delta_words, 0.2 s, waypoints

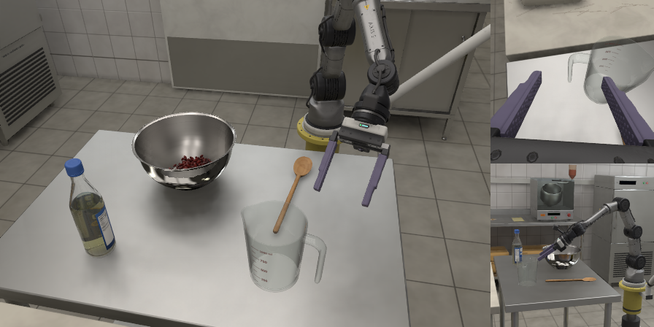R 164 513 592, -39 61 -69, -87 0 49, 80. Camera 704, -2 60 80, 100 3 0

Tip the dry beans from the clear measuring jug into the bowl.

done
